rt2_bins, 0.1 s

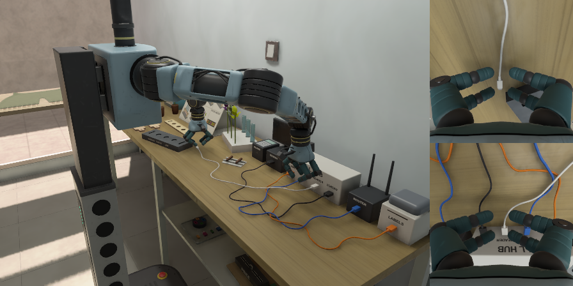R 491 -361 82, 7 -5 -100, 4 100 -4, 20, tips 19 -18 109, 19 18 109, -19 18 109, -19 -18 109. L 403 215 26, -1 1 -100, -98 18 1, 20, tips 19 18 109, 19 -18 109, -19 -18 109, -19 18 109. Base. Camera -226 -1046 602, 46 81 -37, 87 -50 -2

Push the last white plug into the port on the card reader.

0 113 125 136 130 131 129 209 128 128 128 128 128 128 128 128 128 128 128 128 128 128 127 128 128 128 211 128 128 128 128 128 128 128 128 128 128 128 128 128 128 128
